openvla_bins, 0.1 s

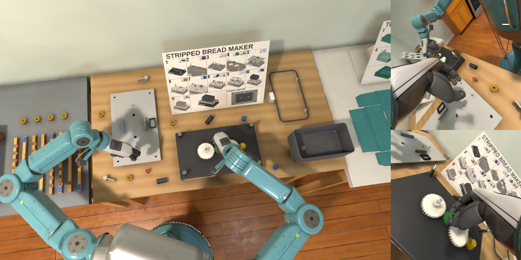R 97 71 1136, 1 31 95, -29 -91 30, 10, tips 15 34 124, 24 60 125, 6 58 125. L -259 100 1077, 0 32 95, -99 -10 4, 26, tips 15 -27 124, 24 -67 126, 7 -68 125. Base. Camera 1195, 0 -32 -95

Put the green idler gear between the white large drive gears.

128 129 130 128 127 126 0 128 128 128 128 128 128 128 128 128 128 128 128 128 128 128 68 128 128 128 128 128 128 128 128 128 128 128 128
